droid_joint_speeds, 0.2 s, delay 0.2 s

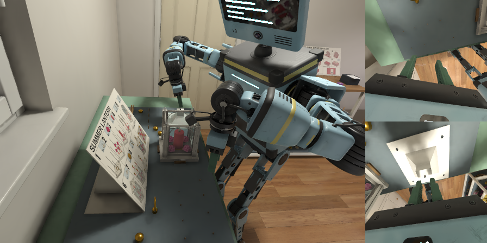R joints 131 74 -118 137 -76 82 -95, 284 -289 980, -23 11 -97, -43 -90 0, 20. L joints 119 52 -85 102 98 -101 2, 482 279 1093, 0 0 -100, -76 -65 0, 47. Torso joints 461. Base. Camera 827 648 1514, -45 -73 -51, -88 47 8

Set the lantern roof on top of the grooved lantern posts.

[-0.05, 0.00, -0.02, -0.01, -0.05, -0.04, -0.01, 0.82, 0.00, 0.00, 0.00, 0.00, 0.00, 0.00, 0.00, 0.57, 0.000, 0.000, 0.000, 0.00]
